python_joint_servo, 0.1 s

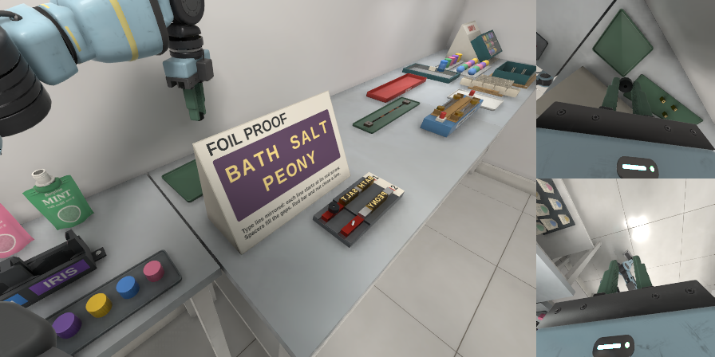R joints 116 82 -57 127 107 -111 78, 361 -382 984, 0 2 -100, -49 -87 -1, 26. L joints 141 34 -106 49 105 -98 111, 655 372 991, -1 1 -100, 99 14 -1, 22. Torso joints 332. Base. Head 21 40. Camera 217 31 1242, 71 27 -65, 36 -93 0
right.servo_j([2.021, 1.426, -0.999, 2.218, 1.861, -1.933, 1.362])
right.gripper.move(0.026)
left.servo_j([2.468, 0.590, -1.842, 0.848, 1.827, -1.709, 1.942])
left.gripper.move(0.022)
torso.move(0.332)
base.move(0.000, 0.000, 0.000)
head.move(0.367, 0.705)

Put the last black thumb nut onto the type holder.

left.servo_j([2.525, 0.534, -1.803, 0.852, 1.841, -1.784, 2.035])
left.gripper.move(0.000)
